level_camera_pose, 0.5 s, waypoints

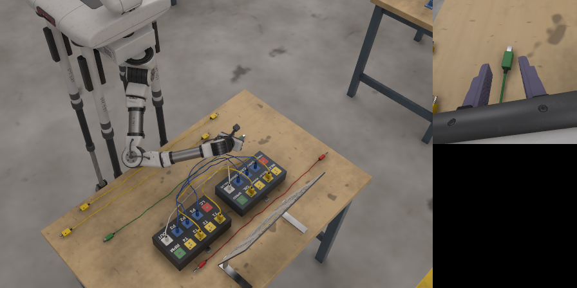R 115 1591 1353, 38 57 73, 89 1 -46, 38. Base. Camera 1649, 1 77 64, 100 -1 0
R529898588538557573589501454038 B500500500

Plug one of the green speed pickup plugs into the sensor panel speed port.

R532907595559557557569500428028
